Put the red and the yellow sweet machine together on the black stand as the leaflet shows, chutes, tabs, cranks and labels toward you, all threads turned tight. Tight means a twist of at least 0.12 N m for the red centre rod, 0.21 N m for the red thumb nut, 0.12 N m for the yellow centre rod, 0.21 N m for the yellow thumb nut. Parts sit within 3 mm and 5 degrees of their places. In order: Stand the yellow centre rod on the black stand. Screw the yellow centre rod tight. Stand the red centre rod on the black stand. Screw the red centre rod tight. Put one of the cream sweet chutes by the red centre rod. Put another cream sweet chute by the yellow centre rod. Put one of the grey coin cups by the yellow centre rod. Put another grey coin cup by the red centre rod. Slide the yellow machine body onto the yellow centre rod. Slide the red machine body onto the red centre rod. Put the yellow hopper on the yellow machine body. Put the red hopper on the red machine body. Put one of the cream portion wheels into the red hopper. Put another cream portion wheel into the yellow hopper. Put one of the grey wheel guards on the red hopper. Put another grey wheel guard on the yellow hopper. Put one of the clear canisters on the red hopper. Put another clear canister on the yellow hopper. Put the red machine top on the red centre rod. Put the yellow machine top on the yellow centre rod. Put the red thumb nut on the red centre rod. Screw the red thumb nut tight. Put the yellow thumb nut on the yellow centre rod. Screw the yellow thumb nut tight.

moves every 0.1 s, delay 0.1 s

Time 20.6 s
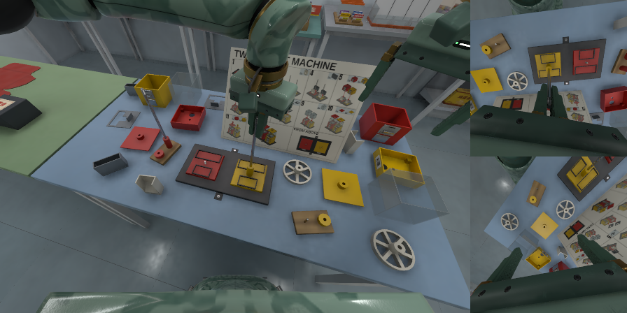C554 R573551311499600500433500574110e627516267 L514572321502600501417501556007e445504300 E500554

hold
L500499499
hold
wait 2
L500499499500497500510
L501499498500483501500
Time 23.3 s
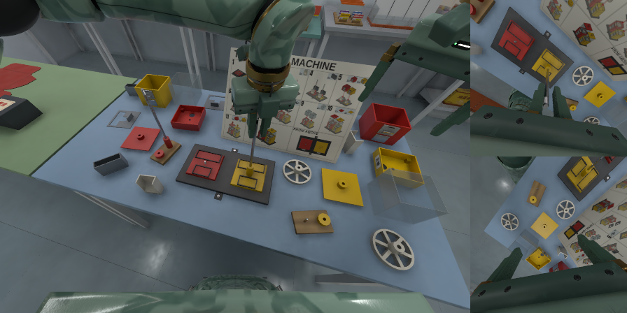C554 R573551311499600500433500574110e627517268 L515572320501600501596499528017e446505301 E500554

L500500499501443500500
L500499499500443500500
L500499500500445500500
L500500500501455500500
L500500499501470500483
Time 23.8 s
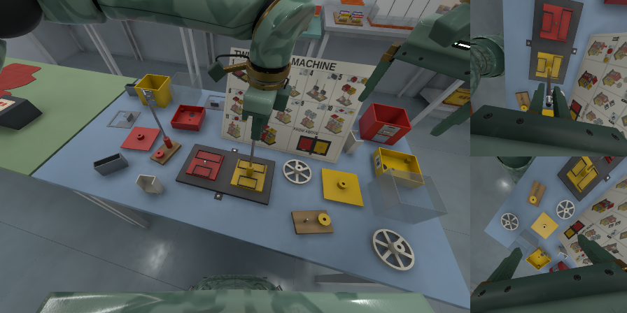C554 R573551311499600500433500574110e627517267 L515572321501600501523499597017e446505301 E500554

L500499499500499500500
L499499499499528500500
L499499499499546500500
L500499499500554500500
L500499500499557500500
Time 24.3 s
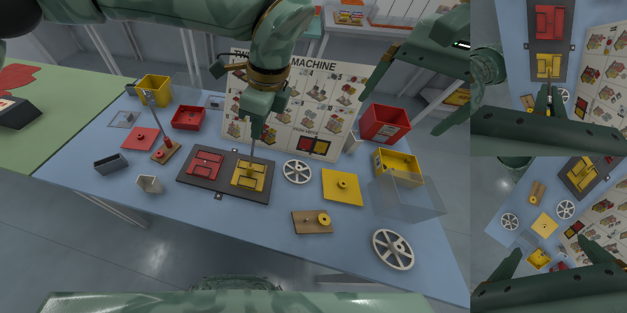C554 R573551311499600500433500574110e627517268 L515572320501600501553499585007e446505301 E500554

L500499501499558500500
L501499502499558500500
L502499502499557500500
L503499503499557501500
L503499503499558501500
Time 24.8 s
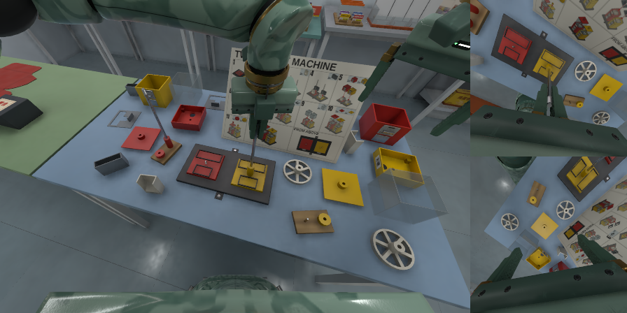C554 R573551312499600500433500574110e628517268 L514572320502600501598499482007e445505301 E500554

L504499503499558501500
L505499503499558501500
L506499502500558501500
L507499502500559500500
L508499501500559500500
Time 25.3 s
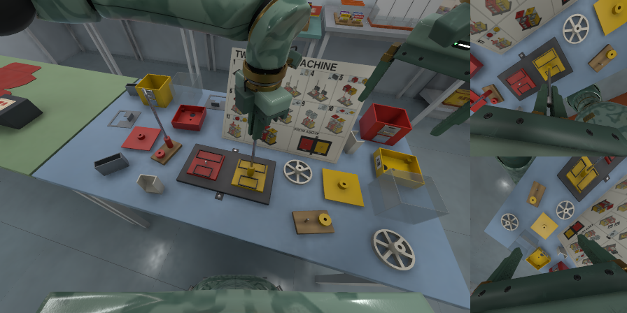C554 R573551311499600500433500574110e628517268 L513572320501600500540500409007e445505301 E500554

L508499500500558500500
L509499499500558500500
L509499498499558500500
L508499497499558500500
L508499496499558500500
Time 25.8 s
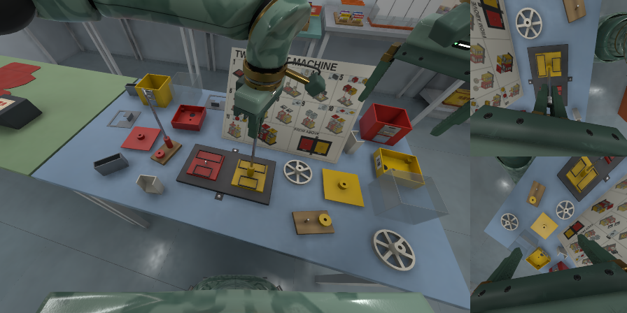C554 R573551311499600500433500574110e628517267 L513572321501600501438502422007e446504300 E500554

L508499495499558500500
L507499494499558500500
L506499494498558501500
L505499494498556501500
L504499493499546501500
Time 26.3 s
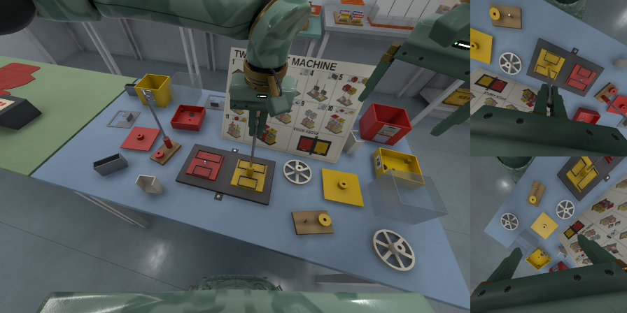C554 R573551311499600500433500574110e628516267 L514572322502600502402501519007e445504300 E500554

L503499494499533501500
L502499494499518501500
hold
hold
L500499498500500500500
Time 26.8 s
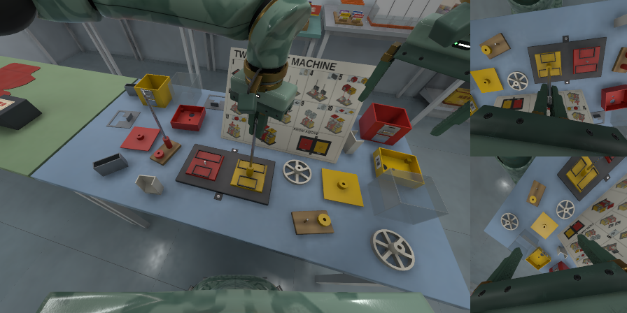C554 R573551311499600500433500574110e628517267 L514572321502600502418501557007e445505300 E500554

hold
hold
hold
L500499499500500500500
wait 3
L500499499500497501510
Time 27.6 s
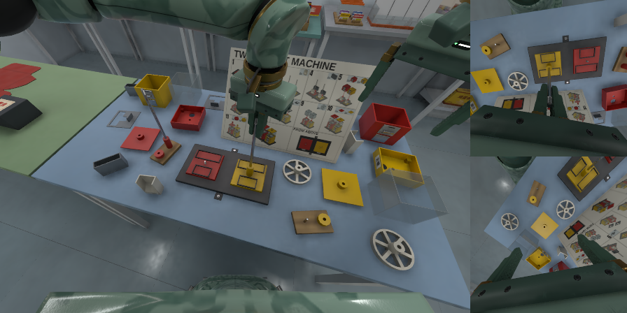C554 R573551311499600500433500574110e627517267 L514572322503600502418501557007e445505301 E500554

L500499497499483501500
L501499495499466501500
L501500496500453501500
L500500498501447500500
L500500499501444500500
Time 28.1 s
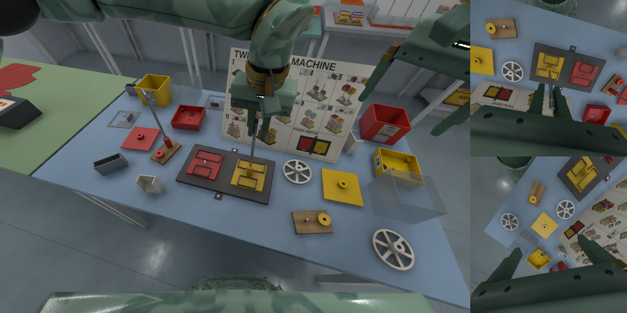C554 R573551311499600500433500574110e627517268 L515572321501600501401501515017e446505301 E500554

L500499499500442500500
L500499500500443500500
L500499500501443500500
L500500499501443500500
L500500499501443499500
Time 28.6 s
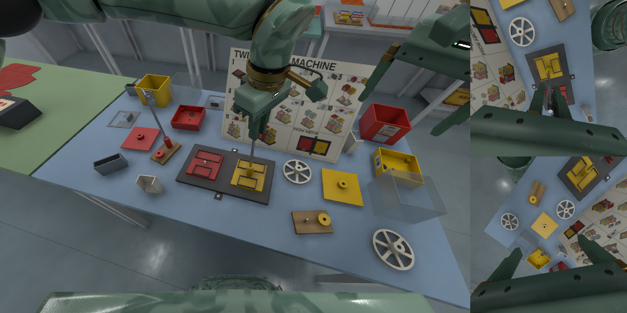C554 R573551311499600500433500574110e627517268 L515572321501600501440501420017e446505301 E500554

L500499500501442499500
L500499500501442500500
L500500499500443500500
L500500499500443500500
L499499499501443500500
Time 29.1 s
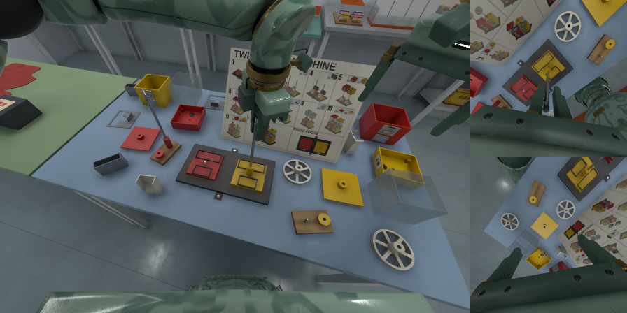C554 R573551311499600500433500574110e627517268 L515572321501600501543500410017e446506301 E500554

L499499499501443500500
L500499500501443500500
L500500500501443500500
L500500499501443500500e501498499
L500500499500443500500
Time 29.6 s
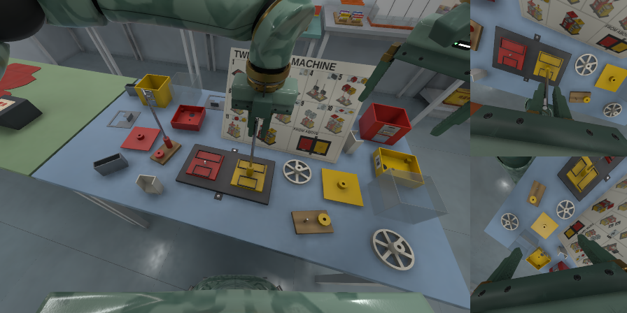C554 R573551311499600500433500574110e627517267 L515572321501600501600499506017e445506301 E500554

L500499499500443500500
L500499499501442500500
L500499500501442500500
L500500499500445500500
L500500499500455500500
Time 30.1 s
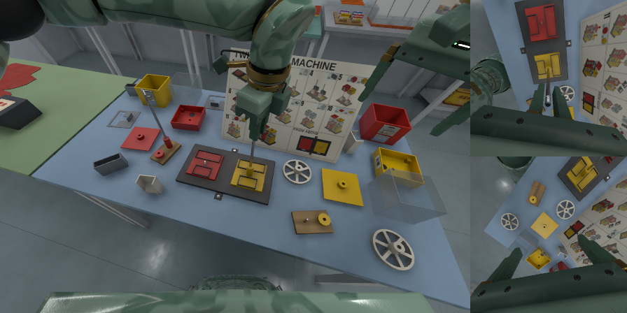C554 R573551311499600500433500574110e627517268 L515572321501600501550499587017e445506301 E500554

L499499500501470500483
L499499500500500500500
L500499499500528500500
L500500499500545500500
L500500500499554500500
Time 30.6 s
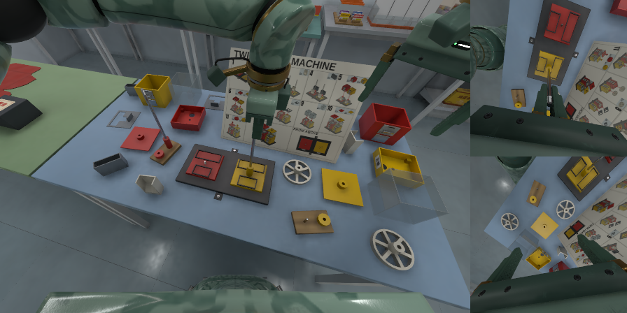C554 R573551311499600500433500574110e627517268 L515572320501600501535499594007e445506301 E500554

L500500500499557500500
L500500501499558500500
L501500502499558500500
L502500502499558500500
L503500503499558501500
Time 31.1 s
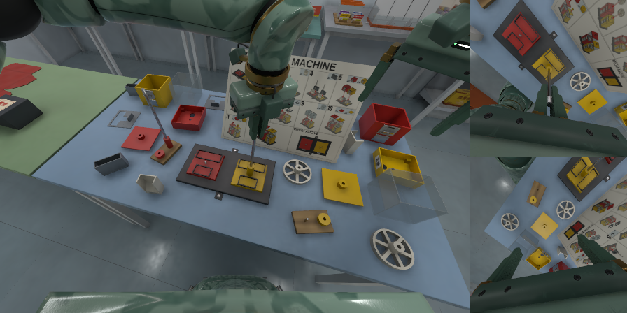C554 R573551312499600500433500574110e628517268 L514572320502600502599498514007e445506301 E500554

L504500503499558501500
L504500503499558501500
L505500503499558501500
L506500502499558501500
L507500501500558501500
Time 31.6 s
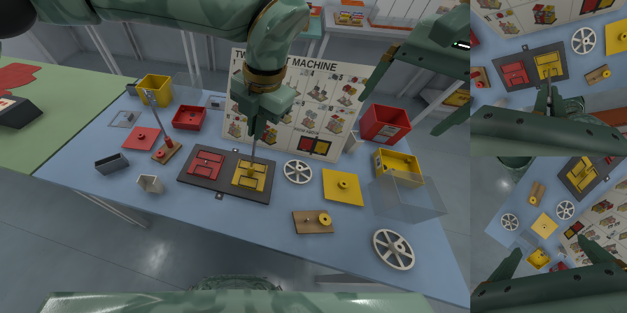C554 R573551312499600500433500574110e628517268 L514572320502600501567499426007e445505301 E500554

L508500501500558501500
L508500500500558500500
L508500499500558500500
L509500498500558500500
L508500497499558500500
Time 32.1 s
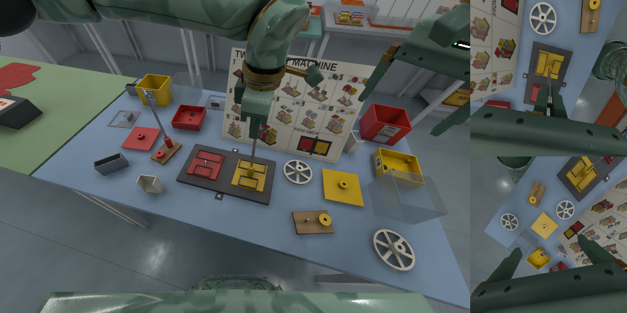C554 R573551311499600500433500574110e628517267 L513572321501600501466501406007e445505301 E500554

L508500496499559500500
L507500495499559500500
L507500494499558501500
L506500494499558501500
L505500494499556501500
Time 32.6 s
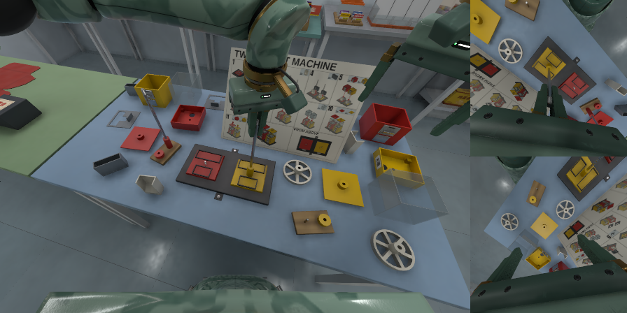C554 R573551311499600500433500574110e628517267 L514572322502600502400502498007e445505300 E500554

L504500494499546501500
L503500494499532501500
L502500494499517501500
L502500494499506501500
hold
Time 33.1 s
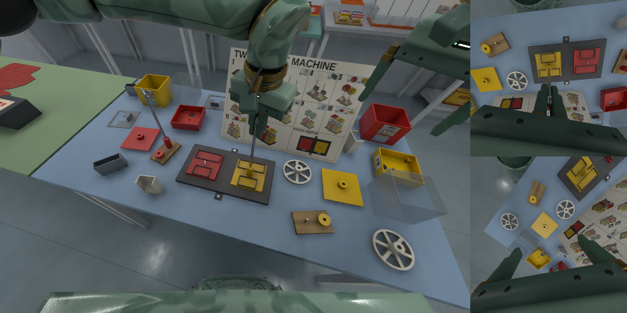C554 R573551311499600500433500574110e628517267 L514572321502600502418501557007e445505300 E500554

hold
L500499498500500500500
hold
hold
hold
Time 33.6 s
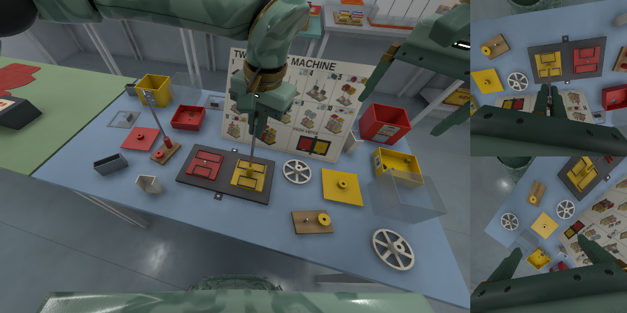C554 R573551311499600500433500574110e627517267 L514572322502600502418501558007e445505301 E500554

L500499499500500500500
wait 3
L500499497499482501510
L501500495499464501500
L501500496500453501500
L501500498501446500500
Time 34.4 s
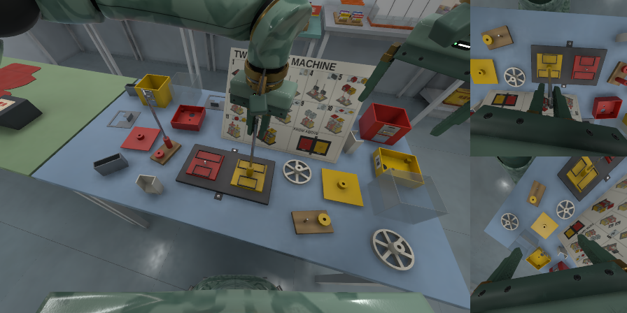C554 R573551311499600500433500574110e627517268 L514572321502600501406501534017e445505301 E500554

L500499499501443500500
L500499499500443500500
L500499499500443500500
L500500499501442500500
L500500500501442500500
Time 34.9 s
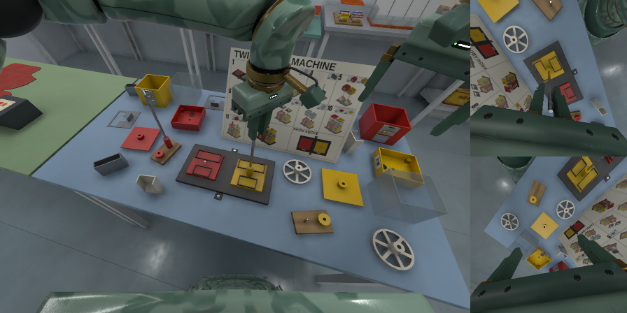C554 R573551311499600500433500574110e627517268 L515572320501600500424501435017e446505301 E500554

L500500500501443499500
L500499499501443499500
L500499499501443500500
L500499500501443500500
L500500500501442500500
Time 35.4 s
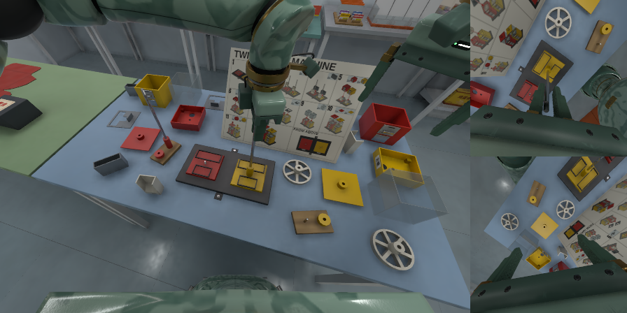C554 R573551311499600500433500574110e627517268 L515572321501600501532501405017e446506301 E500554

L499500499500442500500
L499499499500443500500
L500499499501443500500
L500500499501443500500
L500500499501443500500e500498499
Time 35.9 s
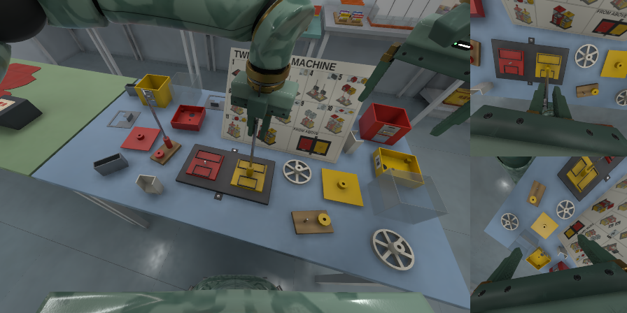C554 R573551311499600500433500574110e627517268 L515572321501600501597499474017e445506301 E500554

L500499500501442500500
L500499499501442500500
L500500499500443500500
L500500500500443500500
L500499500501445500500
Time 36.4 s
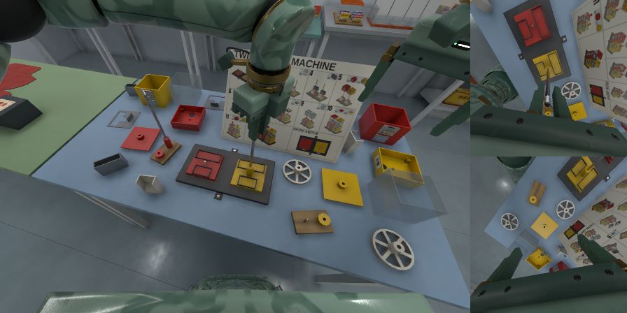C554 R573551312499600500433500574110e627517268 L515573320501600501567499574017e445506301 E500554

L500499499501455500500
L500500499500470499483
L500500500500499500500
L499499500500528500500
L500499499500546500500
